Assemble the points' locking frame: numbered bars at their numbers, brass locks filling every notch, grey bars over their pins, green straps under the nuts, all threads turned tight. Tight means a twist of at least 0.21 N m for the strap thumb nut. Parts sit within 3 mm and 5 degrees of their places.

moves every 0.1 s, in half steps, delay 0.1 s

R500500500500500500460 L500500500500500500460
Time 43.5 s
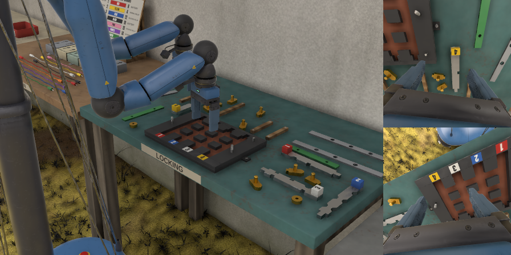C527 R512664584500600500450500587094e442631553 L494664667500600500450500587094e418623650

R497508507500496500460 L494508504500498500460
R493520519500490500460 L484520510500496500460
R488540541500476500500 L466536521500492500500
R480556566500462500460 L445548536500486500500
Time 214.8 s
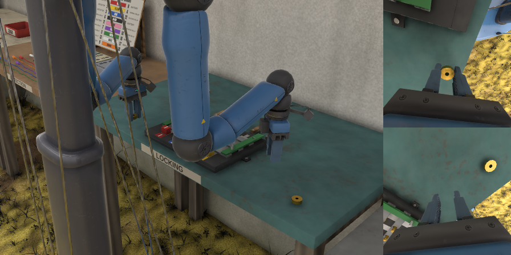C527 R561675548500600500512500401031e501635499 L449683638500600500432500426028e421634564

L572480499498432499500
L586494494500420500500
L588500486500414500500
L586500479501414498500
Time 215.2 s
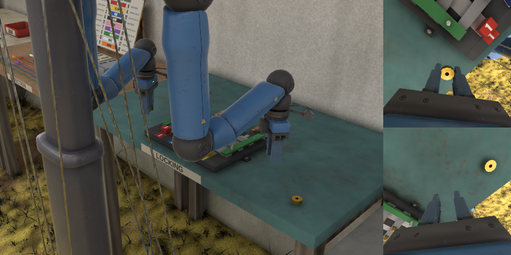C527 R561675548500600500512500401031e501635499 L464678637499600500474500403028e422635571

L576500481500422497500
L561500487500434497500
L542504495500454500500
L525506497500472500500
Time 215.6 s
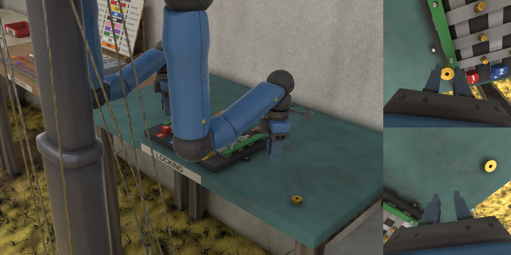C527 R562675548500600500512500401031e501635499 L481678634500600500533500405028e427635577

L511504499
hold
L498500499500498500500
hold
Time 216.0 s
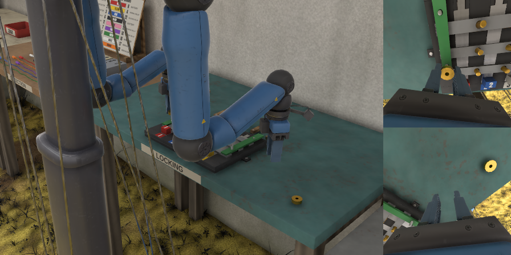C527 R562675548500600500512500401031e501635499 L484679634500600500544500410028e428635579

hold
L502502501
L502504501501500498500
L500506500
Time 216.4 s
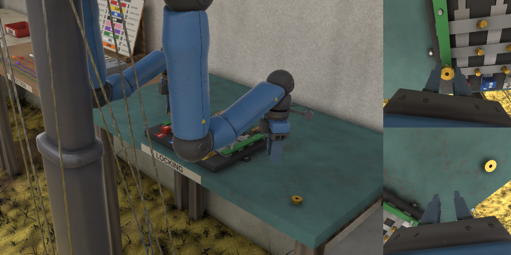C527 R562675548500600500512500401031e501635499 L484680634500600500545500411028e428635579

L500510500
L500512500
L500510500
L500512500
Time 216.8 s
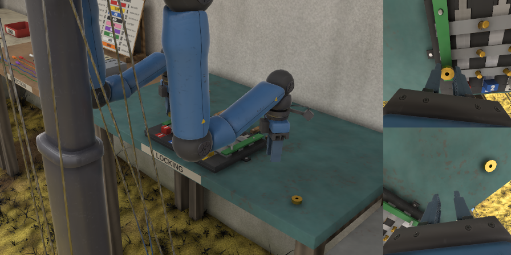C527 R561675548500600500512500401031e501635499 L484682634500600501545500411028e428635578

L500510500
hold
L500500500
hold
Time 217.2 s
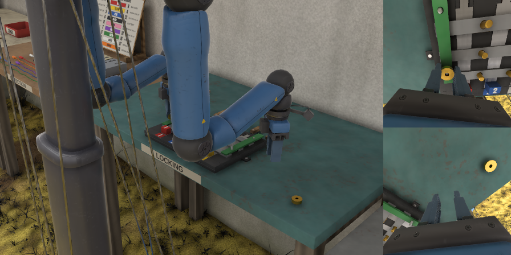C527 R562675548500600500512500401031e501635499 L484684634500600500545500411027e427635578

hold
R504510488500504500512
R512520472500508500500
R525516449500516500500
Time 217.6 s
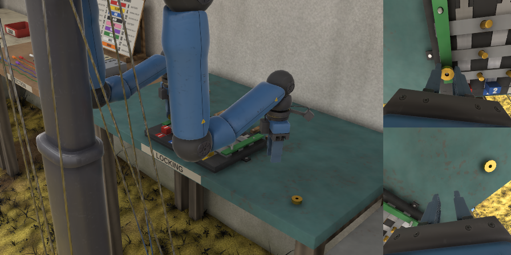C527 R562676547500600500510500401031e501635499 L484684634500600500545500411027e427635578

R534506428500522500500
R541502410500526500500
R543504407500528500500
R537514422498524499500
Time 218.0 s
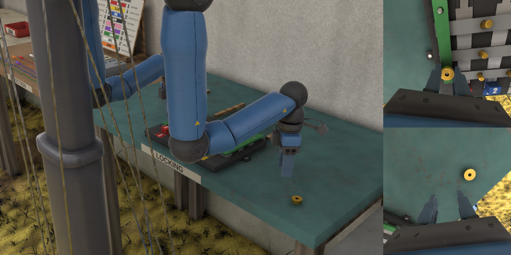C527 R569678532499600500495500400043e499635497 L484684634500600500545500411027e427635578

R526526444498518499500
R515528468498510499500
R507522488
R500512497
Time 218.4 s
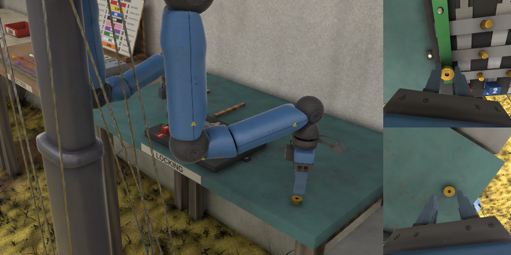C527 R575683519500600500481500402043e499635497 L484684634500600500545500411027e427635578

hold
hold
hold
R496510499
